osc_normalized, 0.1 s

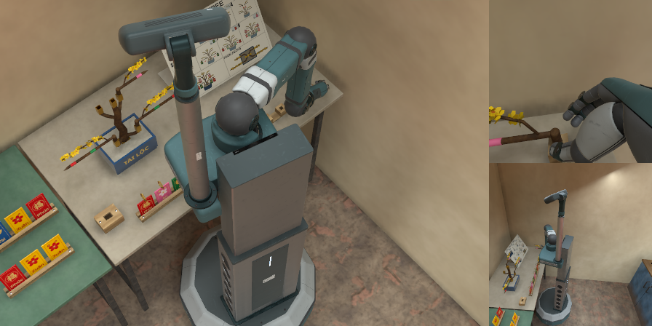R 363 -454 70, 69 -16 -71, -23 -97 0, 36, tips 15 22 125, 21 72 126, 4 73 125. Base. Camera -840 436 2172, 43 -22 -88, -46 -89 -1

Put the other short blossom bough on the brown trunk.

[0.027, -0.007, -0.025, 0.002, 0.001, 0.017, 0.44, 0.000, 0.008, 0.000, 0.000, -0.011, 0.000, 0.000, -0.013, 0.000, 0.000, 0.000, 0.000]
